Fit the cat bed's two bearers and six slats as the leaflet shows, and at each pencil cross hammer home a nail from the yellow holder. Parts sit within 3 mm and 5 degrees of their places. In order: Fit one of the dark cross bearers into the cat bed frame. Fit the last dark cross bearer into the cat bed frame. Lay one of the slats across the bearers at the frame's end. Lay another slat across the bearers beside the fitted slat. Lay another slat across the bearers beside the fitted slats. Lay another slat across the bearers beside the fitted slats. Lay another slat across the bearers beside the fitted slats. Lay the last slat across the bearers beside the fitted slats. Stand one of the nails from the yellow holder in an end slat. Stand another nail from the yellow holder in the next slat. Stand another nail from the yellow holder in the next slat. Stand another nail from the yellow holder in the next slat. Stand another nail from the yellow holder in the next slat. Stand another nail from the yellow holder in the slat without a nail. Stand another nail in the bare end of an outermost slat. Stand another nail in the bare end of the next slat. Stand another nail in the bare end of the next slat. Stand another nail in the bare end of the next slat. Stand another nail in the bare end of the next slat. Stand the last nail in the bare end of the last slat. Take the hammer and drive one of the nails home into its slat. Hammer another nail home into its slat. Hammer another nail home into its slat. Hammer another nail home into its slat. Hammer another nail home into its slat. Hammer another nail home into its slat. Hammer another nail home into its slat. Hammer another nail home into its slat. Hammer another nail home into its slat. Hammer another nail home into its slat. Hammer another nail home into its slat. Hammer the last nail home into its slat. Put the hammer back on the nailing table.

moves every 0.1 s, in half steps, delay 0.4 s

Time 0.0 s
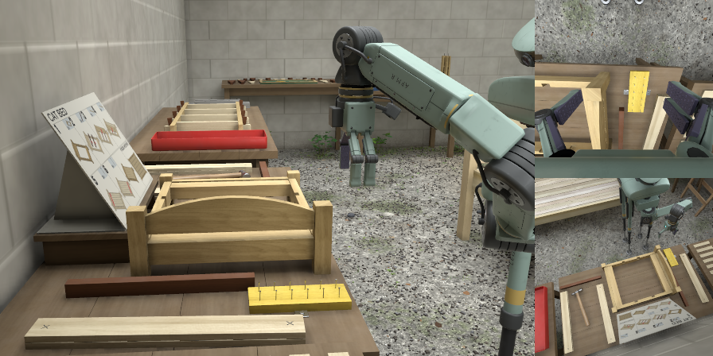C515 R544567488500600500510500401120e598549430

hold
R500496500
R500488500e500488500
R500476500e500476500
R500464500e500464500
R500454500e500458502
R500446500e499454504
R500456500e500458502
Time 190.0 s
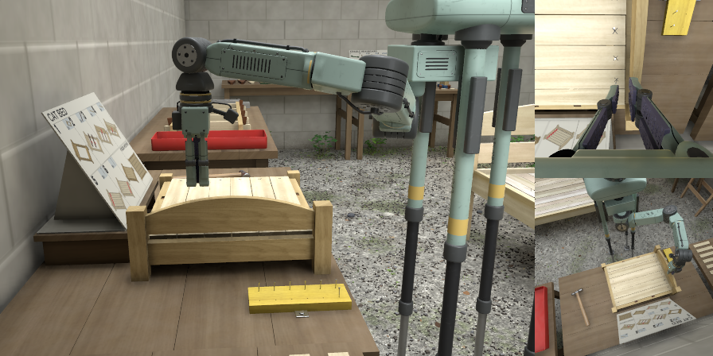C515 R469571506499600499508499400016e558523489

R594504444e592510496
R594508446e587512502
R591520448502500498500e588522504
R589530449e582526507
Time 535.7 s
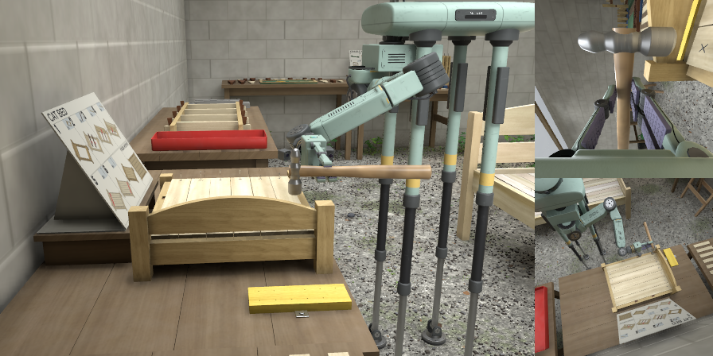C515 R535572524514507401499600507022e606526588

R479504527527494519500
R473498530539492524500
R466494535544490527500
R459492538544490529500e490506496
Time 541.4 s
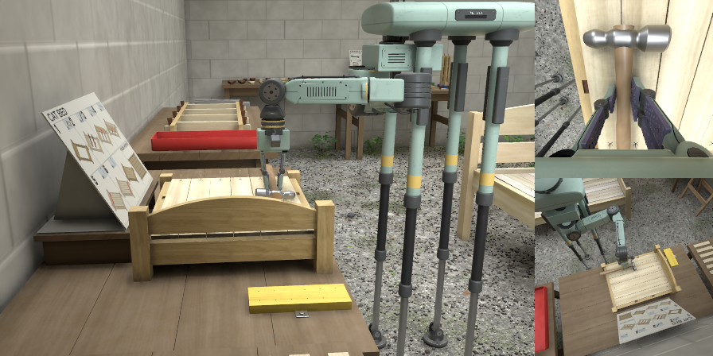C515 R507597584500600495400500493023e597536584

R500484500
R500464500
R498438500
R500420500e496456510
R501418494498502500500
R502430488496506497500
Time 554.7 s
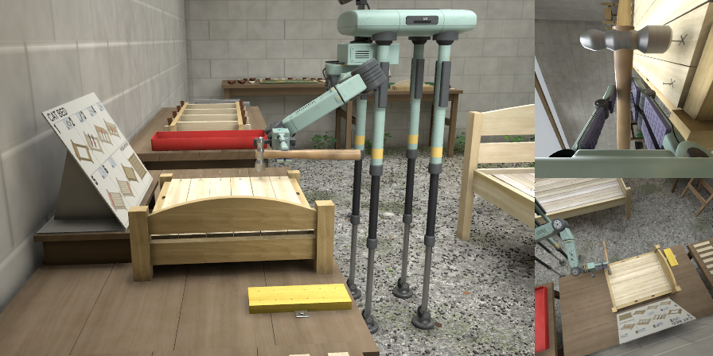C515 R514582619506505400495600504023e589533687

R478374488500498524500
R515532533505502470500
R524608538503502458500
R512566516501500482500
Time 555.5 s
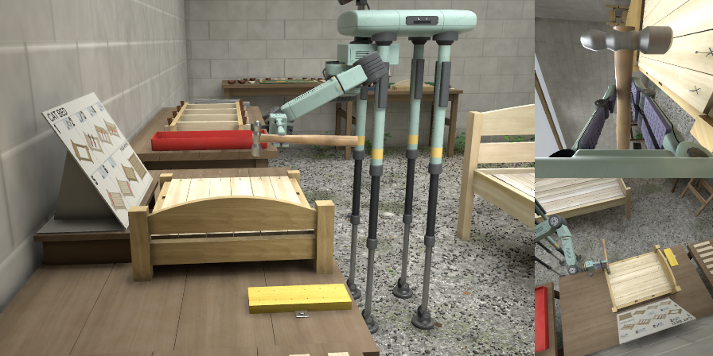C515 R513574621506506400497600506022e589528689

R502498502
hold
R496486497499498506500
R478422474497488532500
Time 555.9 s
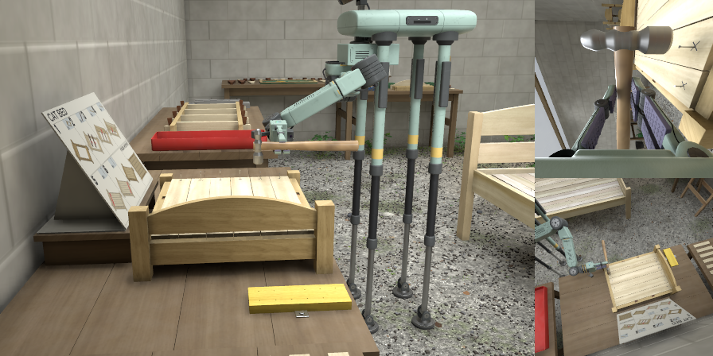C515 R514578621506507400499600507022e589530688

R468386458496480548500
R501514492499484504500
R541666535504494452500
R514564512499500484500
R468370471495500542500
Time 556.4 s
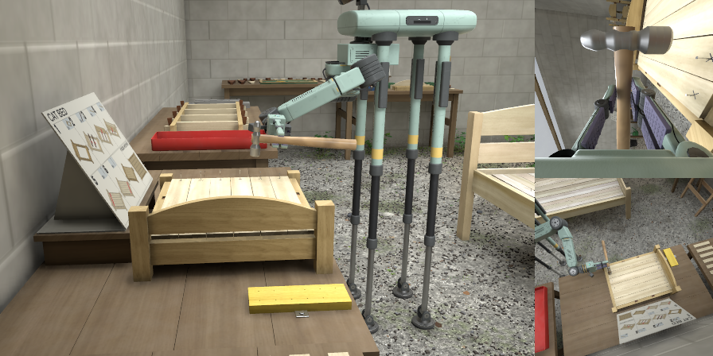C515 R511568618511507401485599505022e588529688

R489444490502500514500
R535630534507500459500
R511564510501502484500
R466370470493500541500
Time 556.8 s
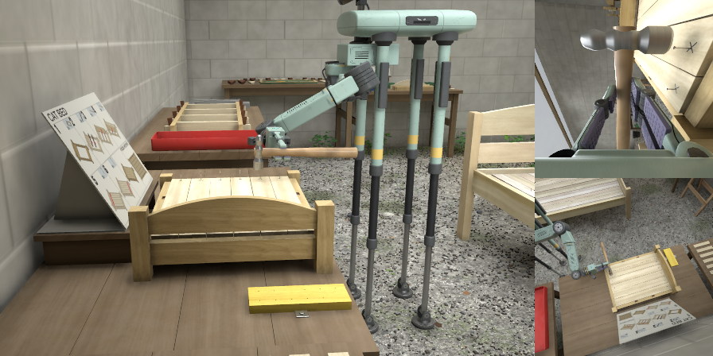C515 R512576618516506401489599504022e583535686

R493448493502498512500
R533626532504500460500
R511562510499502484500e501524494
R466370470493502541500
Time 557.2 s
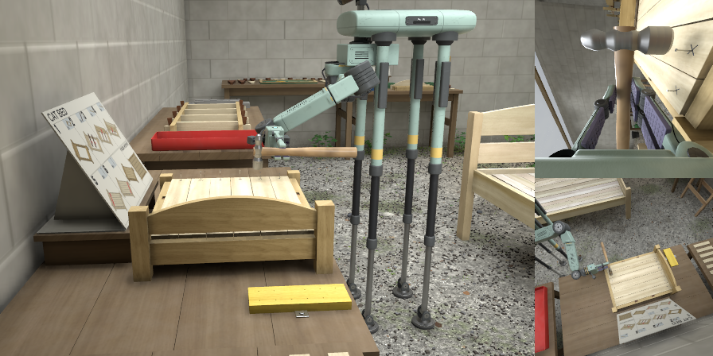C515 R512576618516506401489599505023e583534686

R493448493502500512500
R533628532504500460500
R512568512501502484500
R468372471493500541500
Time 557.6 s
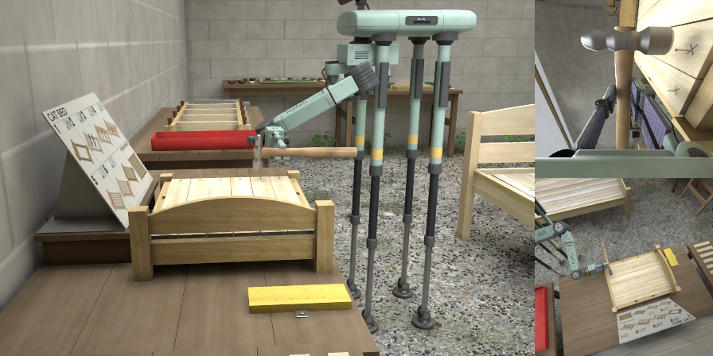C515 R512576618516506401490599504023e583535686

R491444491502498514500
R533628532506500460500
R510570512501502482500
R466370470493500541500
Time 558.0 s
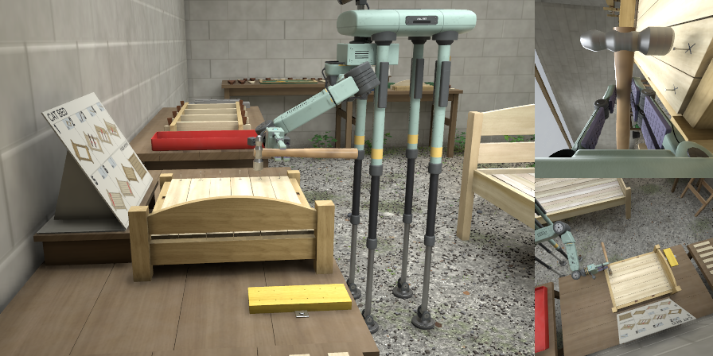C515 R512577618516506401489599504023e583535686

R491446491502500514500
R535630532506502460500
R513568510499502484500
R468376473494498540500
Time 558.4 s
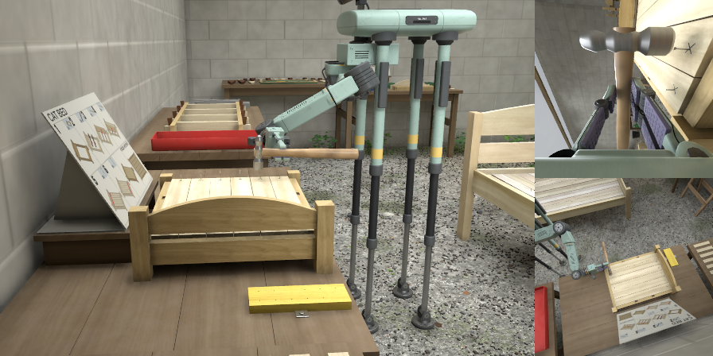C515 R512577618516506401490599504023e583535686

R491444493500498514500
R535632534506500460500
R513568510501502484500e501530494
R468376471494500540500e513468508
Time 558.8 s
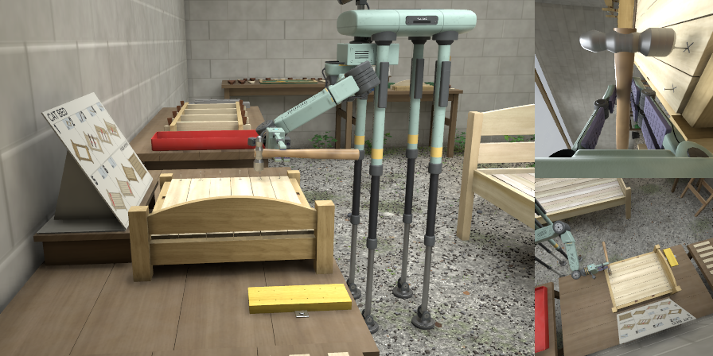C515 R512577618516506401489599504023e583535686

R493446491502498512500
R535634534507500459500
R511566510499502484500
R466372470493500541500
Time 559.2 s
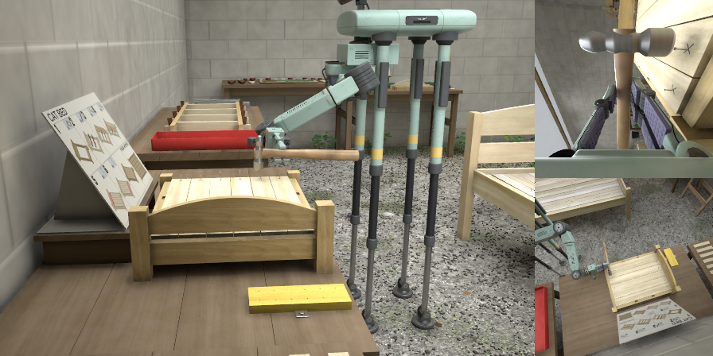C515 R512577618516506401489599504023e583535686

R491446493502500514500
R535630534506500460500
R511564510501502484500
R468378471494500540500
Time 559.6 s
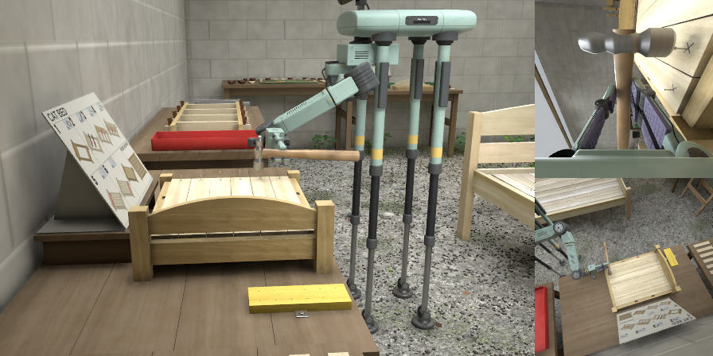C515 R512577618516505401490599504023e583535686

R493450493500498512500
R535634534507500459500
R510568512501502484500
R466360470493500543500e517464509
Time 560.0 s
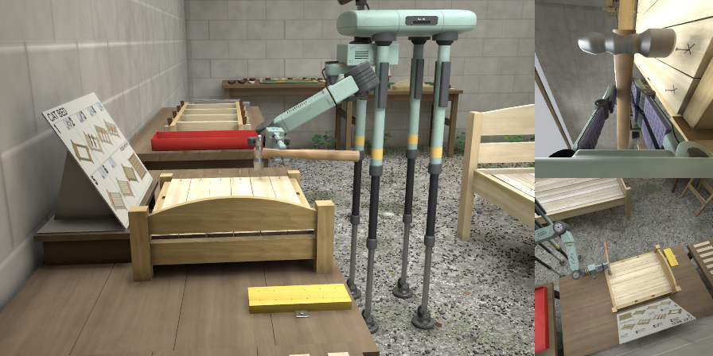C515 R512577618516506401489599504023e583535686

R480376487502498525500e517454511
R518528529506500473500
R525606536503502456500
R512566516
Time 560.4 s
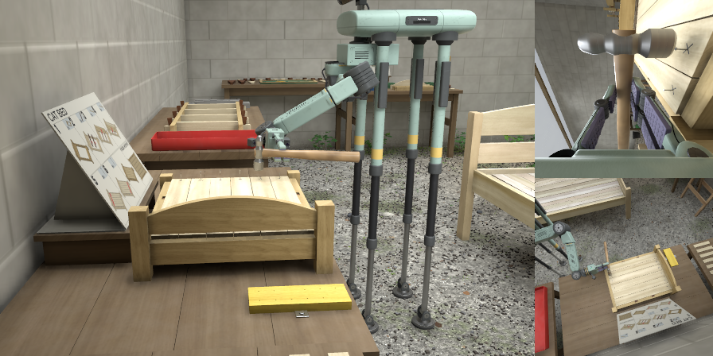C515 R512578618516505401490599503023e582535686

R505524505
R502510502
hold
hold
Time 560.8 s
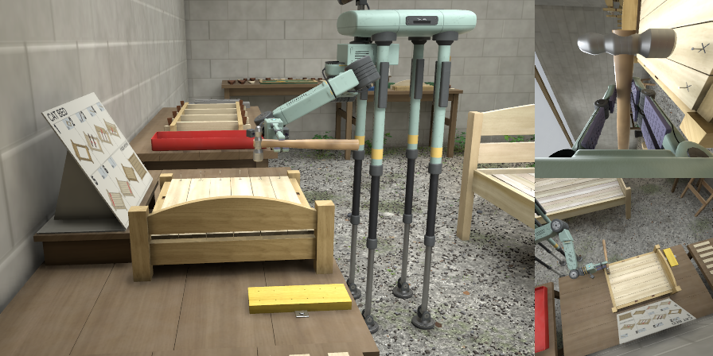C515 R513577621516506402499600506022e583530687

hold
R512500502500498500500
R528500504500492500500
R547500510500488500500
R559500511500484500500
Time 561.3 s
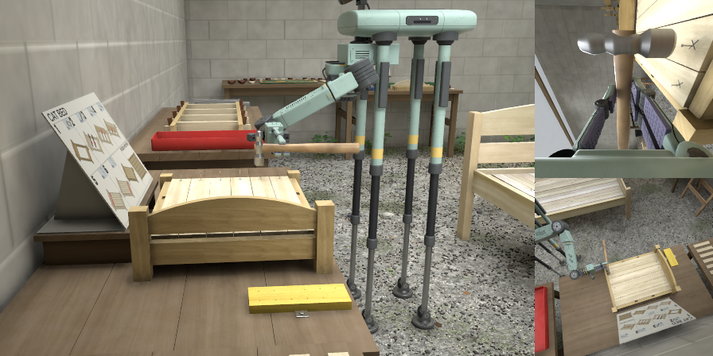C515 R513580622517507402499600507022e582532687

R553500510500486500500
R538498506498488500500
R520498503
hold
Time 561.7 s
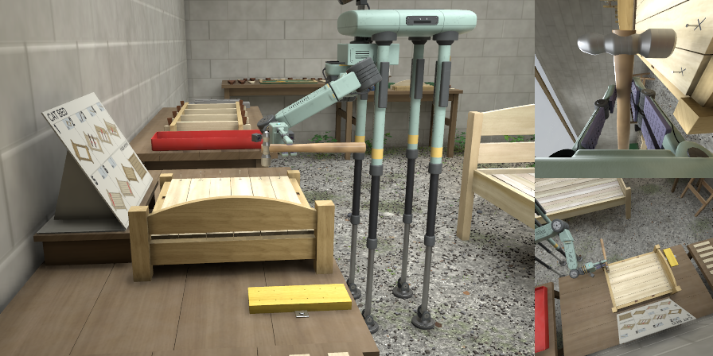C515 R520580623522507403499600507022e584532687

hold
hold
R551432486498498528500
R587392473495498546500
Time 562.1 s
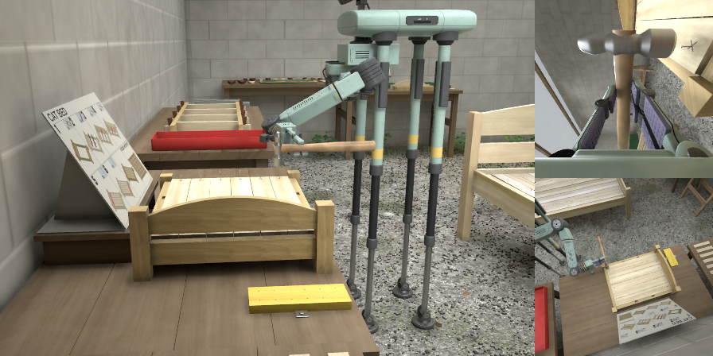C515 R527580624529507405499600507022e588532687

R533488483498498512500
R430648505503500458500e383590461
R425624510502500464500
R527442498497500520500
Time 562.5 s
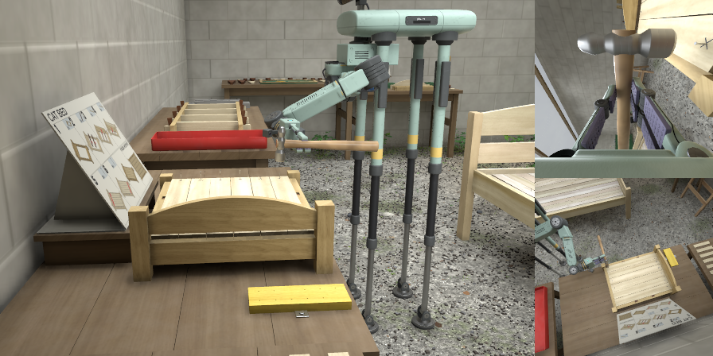C515 R532573623529509405488599506022e592530688

R586358493499504542500
R514476500500502502500
R415650513508502453500
R442592507504502472500
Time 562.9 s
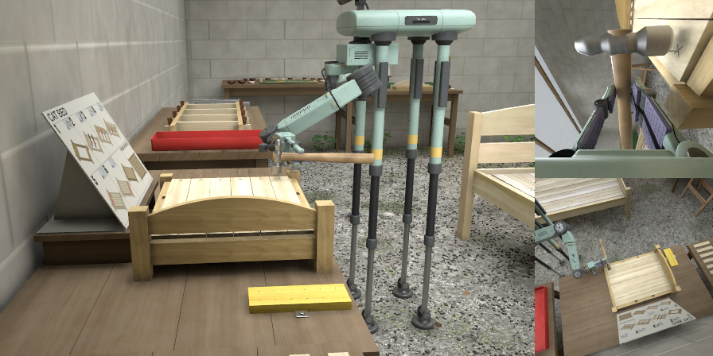C515 R527585622531506405496600505023e585537686

R554398494495500530500e583446527
R580372494500502536500
R489524504502502488500
R409658512508502453500
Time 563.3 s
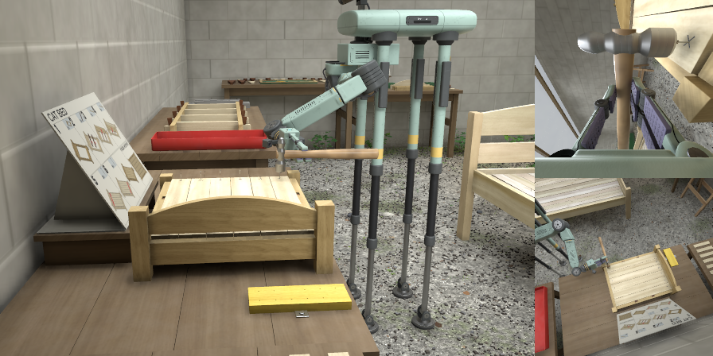C515 R527587622531504405500600505025e589534687

R463556504501500484500
R572368491494500540500e606430535
R568392495500502528500
R469558505501500478500
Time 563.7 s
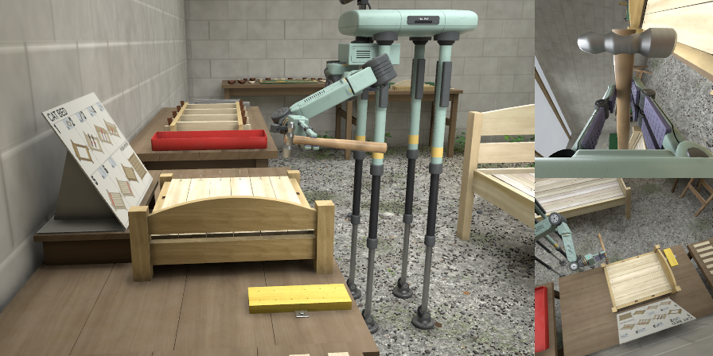C515 R531581622529509405492599507022e597529689

R409658514504500452500
R481522503497500493500
R582356493497502544500
R554416494500502522500
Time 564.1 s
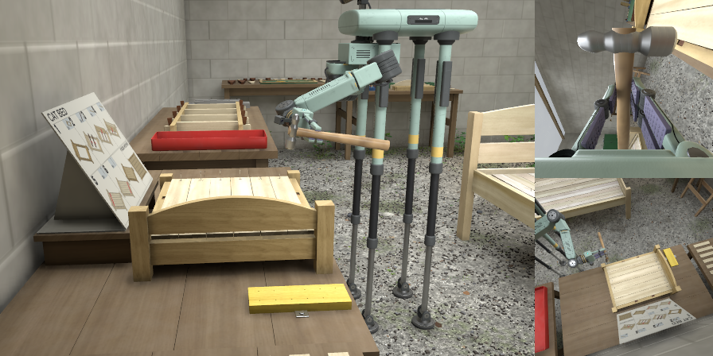C515 R537572621529511405483598506022e601526691

R446596508507502469500e419558477
R415646513507502459500
R508478501497500508500
R586356493501502545500
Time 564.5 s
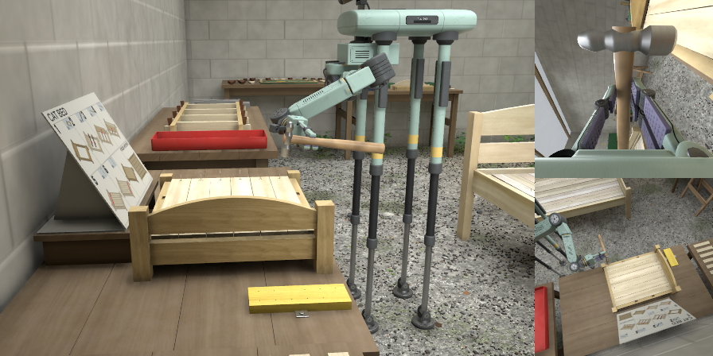C515 R538570621529509405481598503022e596528689

R531448497502502511500
R427630511509502457500
R425624510506502462500
R531436497495500521500e558470515
